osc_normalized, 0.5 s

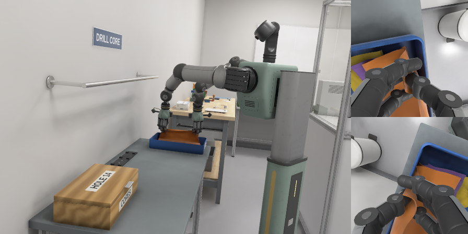R 554 -37 96, 10 -15 -98, -87 46 -16, 0, tips 0 -5 144, 23 -6 144, 0 10 150, -23 -5 144. L 714 109 91, 12 -10 -99, 38 -91 14, 0, tips 0 3 144, 23 6 143, 0 -13 150, -23 3 144. Base. Camera -808 1428 534, 72 -67 -17, -67 -74 7

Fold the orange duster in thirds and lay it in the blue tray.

[-0.119, 0.134, -0.111, -0.135, -0.233, -0.018, 1.00, 0.000, 0.000, 0.000, 0.000, 0.000, 0.000, 0.000, 0.000, 0.000, 0.000, 0.000, 0.000, -0.122, 0.136, -0.102, -0.247, -0.105, 0.006, 1.00, 0.000, 0.000, 0.000, 0.000, 0.000, 0.000, 0.000, 0.000, 0.000, 0.000, 0.000, 0.000, 0.000, 0.000, 0.000]
